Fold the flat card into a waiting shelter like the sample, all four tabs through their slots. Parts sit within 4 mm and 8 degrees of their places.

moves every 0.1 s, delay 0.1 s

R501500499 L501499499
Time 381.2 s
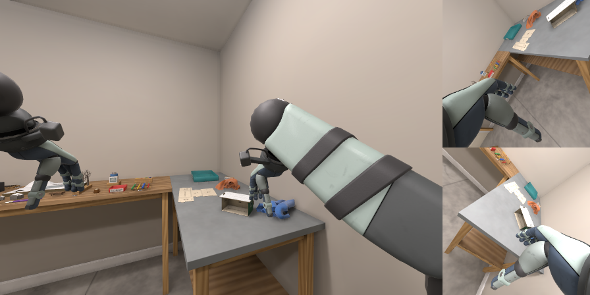C501 R522535342500600500485500599081t513490603i518589604m503590605r489590602e542523267 L413524326500600500514500401081t513510603i518411604m503410605r489410602e421530259 E491501

E501509
E505533
E510566
E516599
E520623
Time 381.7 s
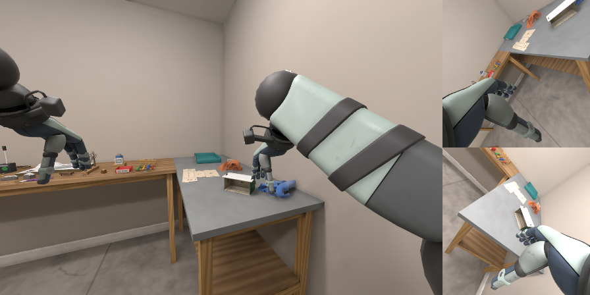C514 R526530341500600500489500599081t513490603i518589604m503590605r489590602e543518265 L417519329500600500511500401081t513510603i518411604m503411605r489410602e422525261 E493514

E522635
E521632
E518614
E513582
E507547
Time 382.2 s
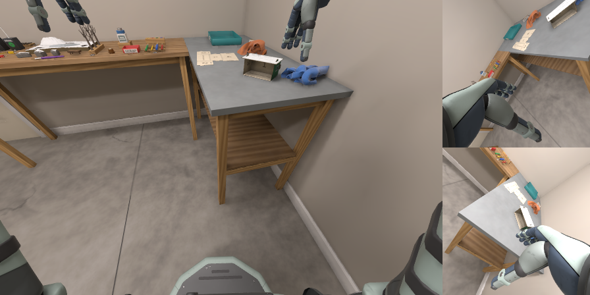C551 R538517343500600500499500600081t513490603i518589604m503590605r489590602e547504265 L428505342500600500501500400081t513510603i518411604m503410605r489410602e426512274 E499551

hold
hold
hold
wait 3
R501499499
R501497499e500498501 L501497498
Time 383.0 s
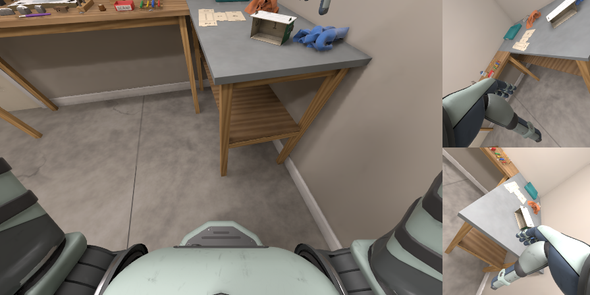C555 R539515344500600500500500600081t513490603i518589604m503590605r489590602e547503266 L429504344500600500500500400081t513510603i518411604m503410605r489410602e427510276 E500555

R500494499e500494501 L501494498e500494501
R500490498e500490501 L501490499e500491501
R501486498e500488502 L500486499e500488502
R501483499e500484502 L501483499e500484502
R501481499e500481502 L501480499e500481501
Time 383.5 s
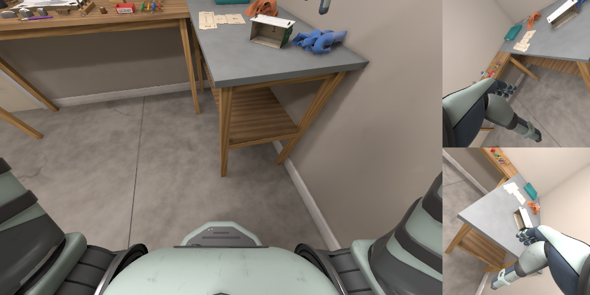C555 R539515344500600500500500600081t513490603i518589604m503590605r489590602e547502266 L429504344500600500500500400081t513510603i518411604m503410605r489410602e427509276 E500555

R500478499e498480502 L501477499e501480501
R501474499e494480502 L501474498e502480502
R501474499e493481503 L501474498e502480503
R501476499e496481503 L500476499e501480502
R500479499e499480502 L500479499e500480502
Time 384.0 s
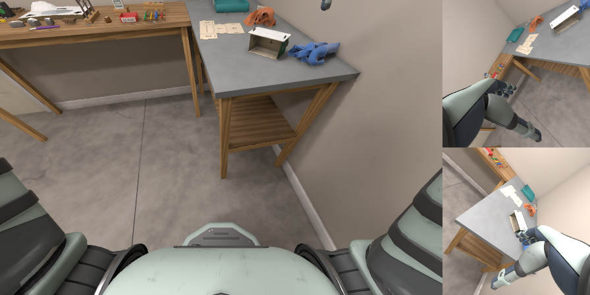C555 R539514344500600500500500600081t513490603i518589604m503590605r489590602e545502266 L429503344500600500500500400081t513510603i518411604m503410605r489410602e427509276 E500555

R500478499e499480502 L501478499e500480502
R501478499e500479501 L501478499e500480502
R501478499e500480501 L501478499e501480501
R501480498e501480502 L501480499e500480501
R501479498e500480502 L501479498e500480501
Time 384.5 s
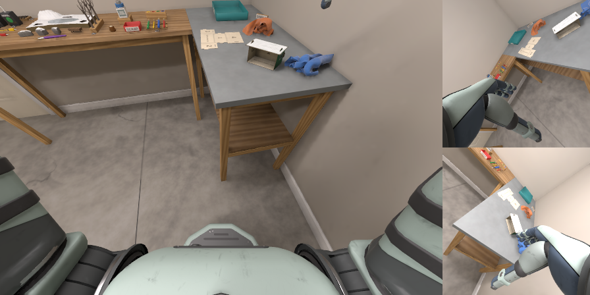C555 R539513344500600500500500600081t513490603i518589604m503590605r489590602e545502266 L429502344500600500500500400081t513510603i518411604m503410605r489410602e427509276 E500555

R501479499e501480502 L500479498e500480501
R501478499e499480502 L501478499e500480501
R501479498e500480502 L501479499e500480501
R501480499e501480501 L501479498e500480501
R501480499e501480501 L501480498e500481501
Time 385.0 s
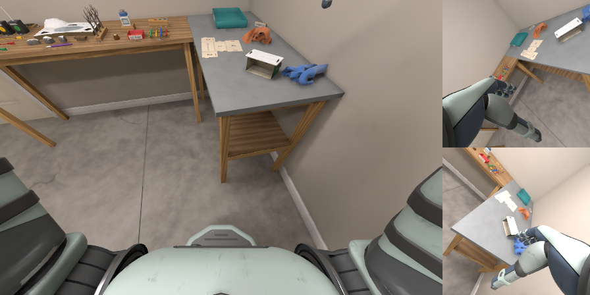C555 R539513344500600500500500600081t513490603i518589604m503590605r489590602e545502266 L429503344499600500500500400081t513510603i518411604m503411605r489410602e427509276 E500555

R501480498e500480502 L501480498e500481502
R500478498e498480502 L501478499e500481502
R500478499e499480502 L500478499e500480502
R501480499e501479501 L501479499e500479501
R501479499e500480502 L501479498e500480501
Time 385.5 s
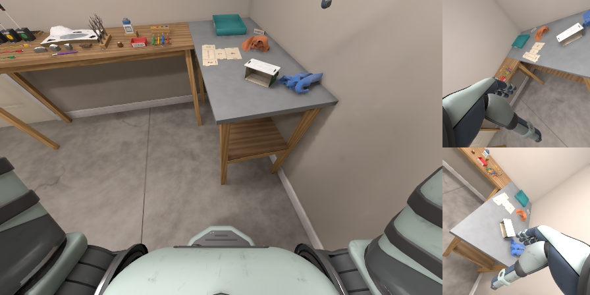C555 R539513344500600500500500600081t513490603i518589604m503590605r489590602e545502266 L429503344500600500500500400081t513510603i518411604m503411605r489410602e427509276 E500555

R501479498e499480502 L502478498e500480501
R501478498e499480502 L501478498e501480502
R501479499e501480502 L500479499e500480501
R501479499e500480502 L501479499e500480502
R501479498e499480502 L501478498e500480502
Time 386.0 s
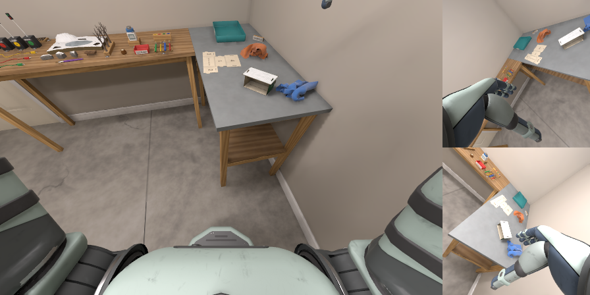C555 R539514344500600500500500600081t513490603i518589604m503590605r489590602e545502266 L429503344499600500500500400081t513510603i518411604m503410605r489410602e427509276 E500555

R501478498e499480502 L501478498e500480502
R501479499e500479501 L501479498e500480501
R501479499e501480501 L501480498e500480501
R501480498e501480501 L501480498e500480501
R501480498e500480502 L501479499e500480501
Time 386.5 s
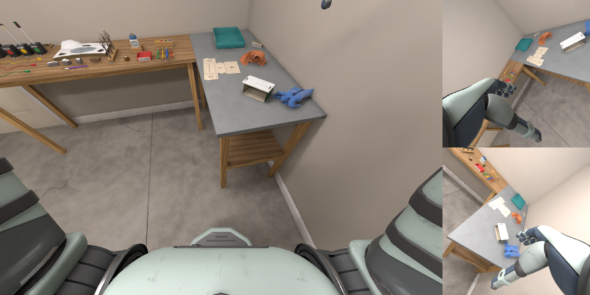C555 R539513344500600500500500600081t513490603i518589604m503590605r489590602e545502266 L429503344500600500500500400081t513510603i518411604m503411605r489410602e427509276 E500555

R501478499e499480502 L501478499e501480502
R500478499e499480502 L501478498e501480502
R500479498e500480502 L501479498e500480502
R501480498e501480502 L501479498e500480501
R502481498e502480502 L501480498e500480501
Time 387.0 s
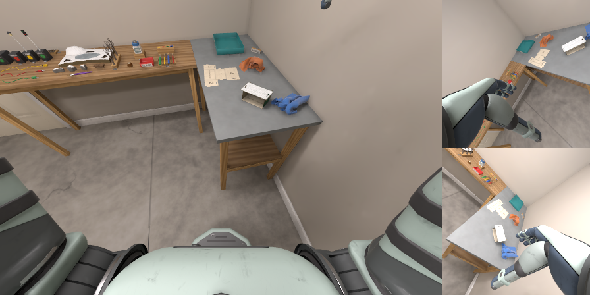C555 R539514344500600500500500600081t513490603i518589604m503590605r489590602e545502266 L429503344500600500500500400081t513510603i518411604m503410605r489410602e427509276 E500555

R501483498e505479501 L501483498e499480501
R501486499e507481500 L501486498e498482501
R501489499e504487501 L501490499e499488501
R501493498e501494502 L501493498e500494501
hold
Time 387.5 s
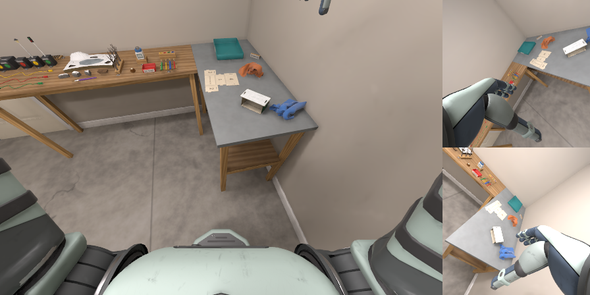C555 R539515344500600500500500600081t513490603i518589604m503590605r489590602e548503266 L429505344500600500500500400081t513510603i518411604m503410605r489410602e426510276 E500555

hold
hold
hold
hold
B502503498
B504508494
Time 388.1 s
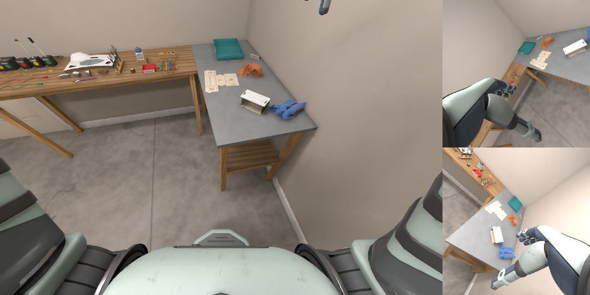C555 R539515344500600500500500600081t513490603i518589604m503590605r489590602e547503266 L429504343499600500500500400081t513510603i518411604m503411605r489410602e426510276 E500555

B506512491
B508516488
B510520486
B512524483
B514527480
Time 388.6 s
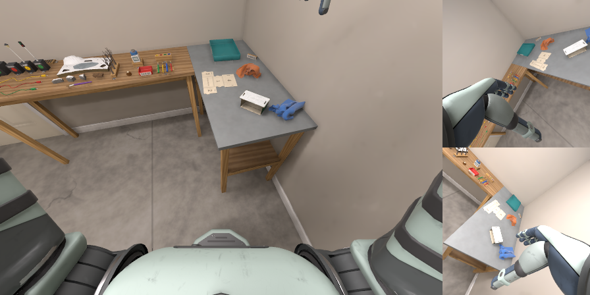C555 R539515344500600500500500600081t513490603i518589604m503590605r489590602e547503266 L429504344499600500500500400081t513510603i518411604m503410605r489410602e426511276 E500555

B516530477
B517534474
B519538471
B522541469
L499500499 B524544467
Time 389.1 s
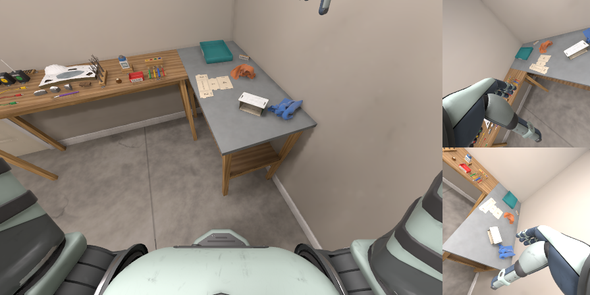C555 R539515344500600500500500600081t513490603i518589604m503590605r489590602e547503266 L429504344499600500500500400081t513510603i518411604m503410605r489410602e426511276 E500555

B525547465
B526550462
B528553460
L500499498 B529555459
B531557457
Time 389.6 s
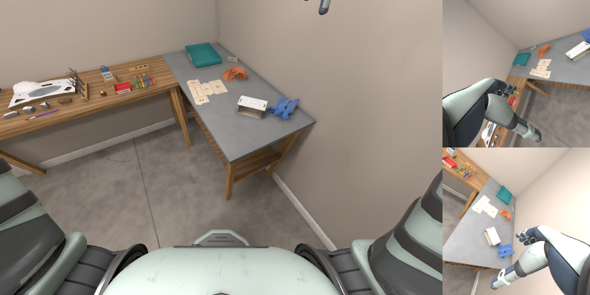C555 R539515344500600500500500600081t513490603i518589604m503590605r489590602e547503266 L429504344499600500500500400081t513510603i518411604m503411605r489410602e426511276 E500555

B532559455
B533561454
B534563453
B534564452
B535564451
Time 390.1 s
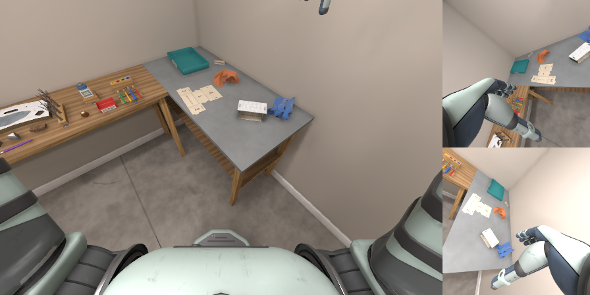C555 R539515344500600500500500600081t513490603i518589604m503590605r489590602e547503266 L429504344500600500500500400081t513510603i518411604m503410605r489410602e427511276 E500555

B536565450
B537566450
B536567450
B536566450
B536566449
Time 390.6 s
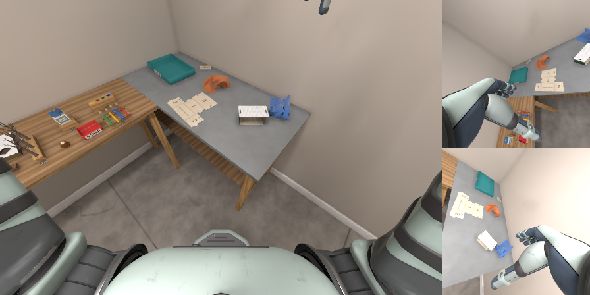C555 R539515344500600500500500600081t513490603i518589604m503590605r489590602e548503266 L429504344500600500500500400081t513510603i518411604m503410605r489410602e427511276 E500555

B536566450
B536566450
B535565451
B534563452
B534562453
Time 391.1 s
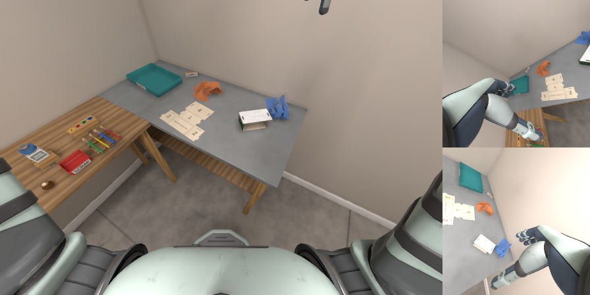C555 R539515344500600500500500600081t513490603i518589604m503590605r489590602e548503266 L429504344500600500500500400081t513510603i518411604m503410605r489410602e427511276 E500555

B533561454
B532559455
B531557457
B529555459
B528553461
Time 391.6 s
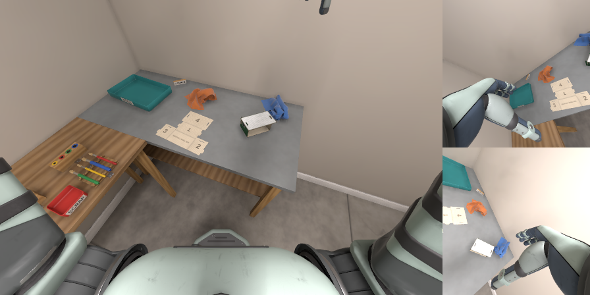C555 R539515344500600500500500600081t513490603i518589604m503590605r489590602e548503266 L429504344500600499500499400081t513510603i518411604m503410605r489410602e427510276 E500555

B527550462
B525547464
B523544467
B521541469
B520538472
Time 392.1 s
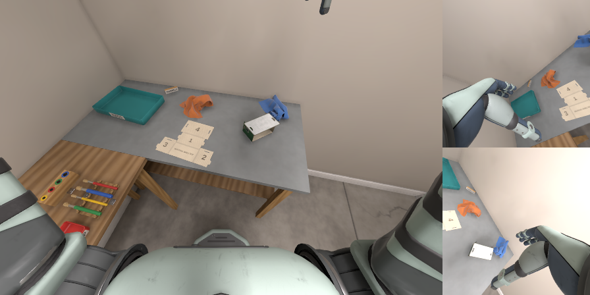C555 R539515344500600500500500600081t513490603i518589604m503590605r489590602e548503265 L429504344500600500500500400081t513510603i518411604m503410605r489410602e427510275 E500555

B518534474
B516531477
B514527480
B512524482
B510520485
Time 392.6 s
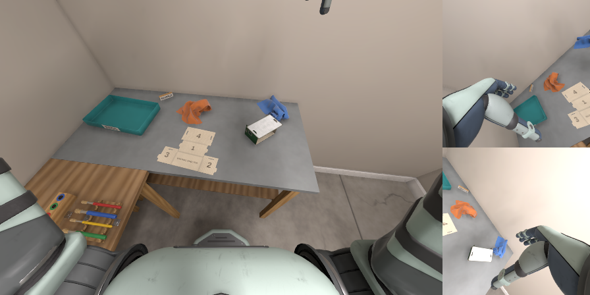C555 R539515343500600500500500600081t513490603i518589604m503590605r489590602e548503265 L429504343500600499500499400081t513510603i518411604m503410605r489410602e427510275 E500555

B508516488
B506511492
B503507495
hold
hold
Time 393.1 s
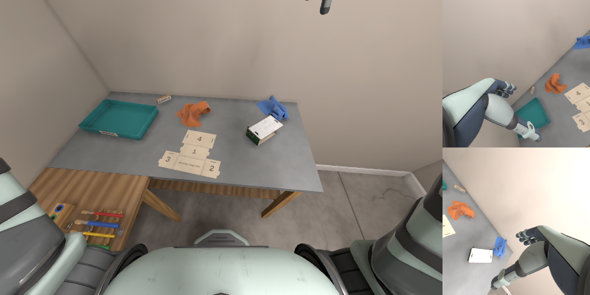C555 R539515343500600500500500600081t513490603i518589604m503590605r489590602e548503265 L429504343500600499500499400081t513510603i518411604m503410605r489410602e427510275 E500555

hold
hold
hold
hold
hold
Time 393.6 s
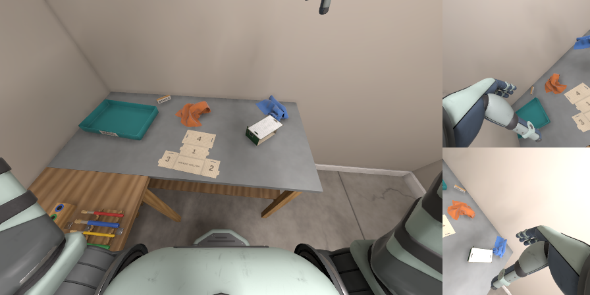C555 R539515344500600500500500600081t513490603i518589604m503590605r489590602e547503266 L429504344500600500500500400081t513510603i518411604m503410605r489410602e427510276 E500555

hold
hold
Li500499500
Lt500505498i500494497m500497498r500499500
Lt500512494i500487493m500490495r500494497
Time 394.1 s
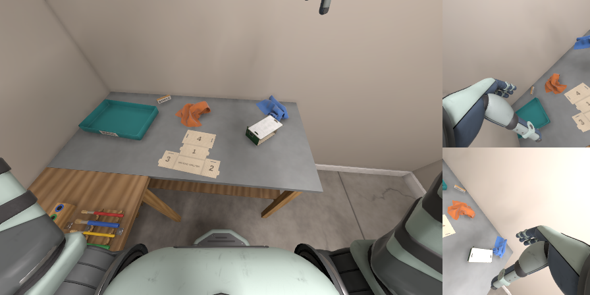C555 R539515344500600500500500600081t513490603i518589604m503590605r489590602e547503266 L429504344500600500500500400081t513511603i518410604m503410605r489410602e427510276 E500555

Lt498516490i500482488m500484490r500490494
Lt499516489i500481486m500483488r500483488
Lt500510491i500489490r500487491
Lm500493494
Lt501502497r500494495
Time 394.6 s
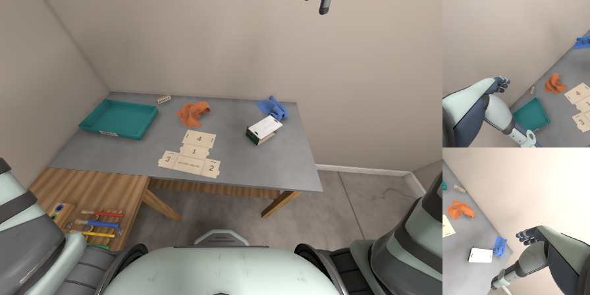C555 R539515344500600500500500600081t513490603i518589604m503590605r489590602e547503266 L429504344500600500500500400081t512530590i518391590m503391592r489393591e427510276 E500555

hold
R501503499500499500500 L501502499500501500500t500501499
R501509498500497500500 L501508498500503501500r500499499
R502514497500495500500 L502514497500504501500e497498495
R502515497501495500500 L503516496501505501500e498497493
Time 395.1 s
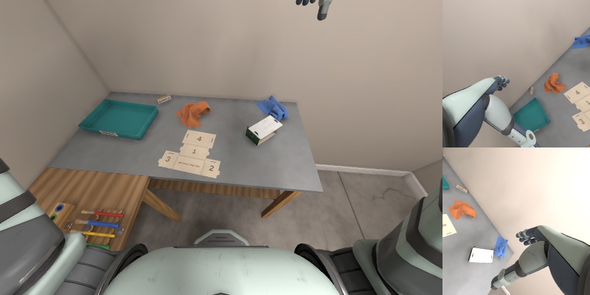C555 R539519343500600499496501600081t513490603i518589604m503590605r489590602e554503265 L429508343499600499496499400081t512531589i518390590m503389591r489389588e426510274 E500555

R501515496502495501500 L503515496501506501500e500497495
R500514496501494501500 L504517497499506501500e505495494
R500515497501494500500 L505519497498506502500e518488486
R501519498501493500500 L503521497499507502500e534483480
R501526496501491500500 L501525495501509501500e544485482
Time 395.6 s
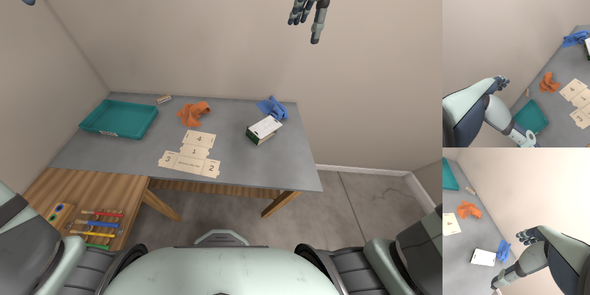C555 R539527343500600502485498599081t513490603i518589604m503590605r489590602e570505263 L431518342496600498484497401081t512531589i518390590m503389591r489389588e433505267 E500555

R502531495501489501500 L501530494502510501500e544491489
R501536495502487501500 L503535495502512502500e538497494
R500544495502484501500 L503544495501515502500e531499495
R499551495502482501500 L504552494501518503500e524500494
R498554494502481501500 L505555493501519503500e516500495
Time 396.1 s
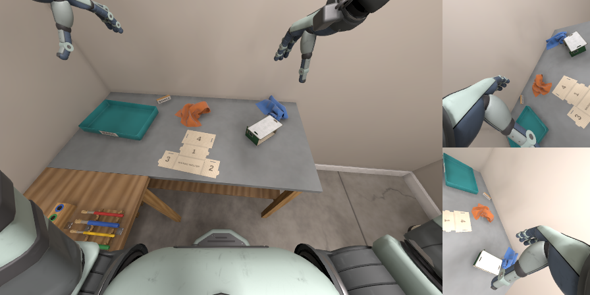C555 R538549341498600504460495591081t513490603i518589604m503590605r489590602e592516266 L432539340493600503460500408081t512531589i518390590m503389591r489389588e452502263 E500555

R499553493502481501500 L507555493501519503500e510502502
R499553492502481502500 L507554492501519503500
R499554493502480502500 L508553493502519503500e504506512
R500554494502480501500 L509552494502519503500e499506514
R500553494502481501500 L509552494502520502500
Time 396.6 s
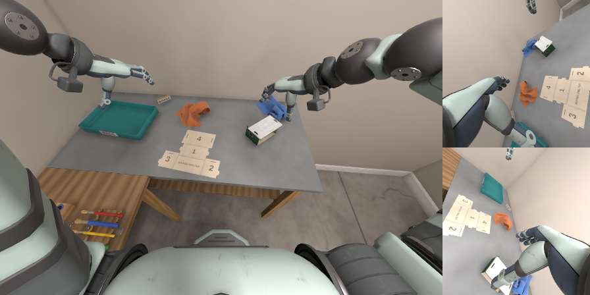C555 R538578338494600507430491571081t513490603i518589604m503590605r489590602e607534268 L436567337490599509431500427081t512531589i518390590m503389591r489389588e455504266 E500555

R499553494501481502500 L509551494502520502500
R498553494501481502500 L509550494502519502500e491510522
R499553494501481502500 L510549495503519502500e488510522
R500553494501481502500 L510549494503519501500
R500553494501481502500 L510549494503519501500
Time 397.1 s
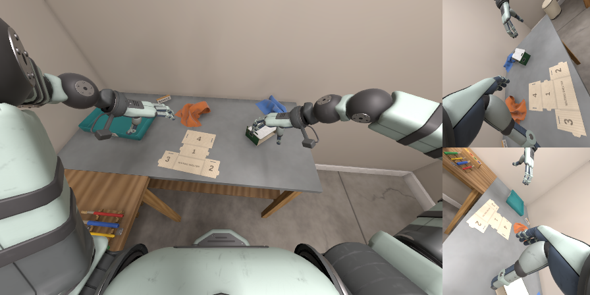C555 R538607335488599505410487542081t513490603i518589604m503590605r489590602e612548273 L442595335492598517410500456081t512531589i518390590m503389591r489389588e451510278 E500555

R499547495501483502500 L511549495503519501500
R499526497 L511548496503519501500
R499508498501497501500 L512548495503519501500
R499499498 L512547494503519500500
L512547495504517500500
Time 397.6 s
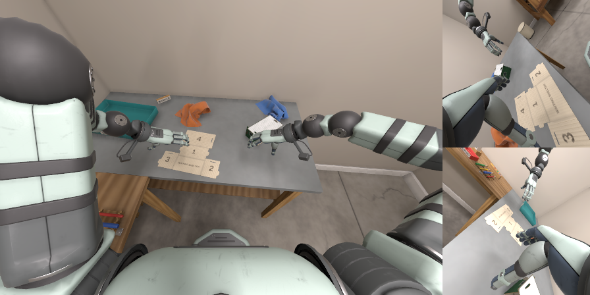C555 R538620334484599505405484527081t513490603i518589604m503590605r489590602e612553276 L449621333497597524401500490081t512531589i518390590m503389591r489389588e448524294 E500555

L514547498505512500500
L516546501506507500500
L519545503506505500500
L518539504505504500500
L510521502503502499500
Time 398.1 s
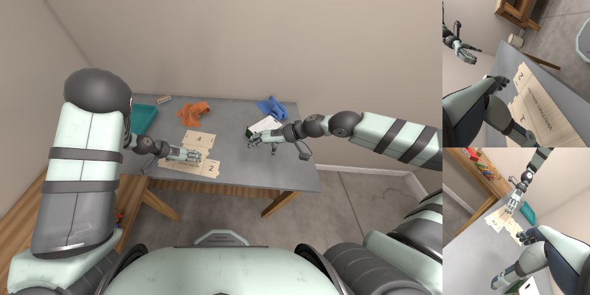C555 R538620334484599505405484527081t513490603i518589604m503590605r489590602e612553276 L458646335501594533400500505081t512531589i518390590m503389591r489389588e448541305 E500555

hold
L499499499
hold
hold
hold
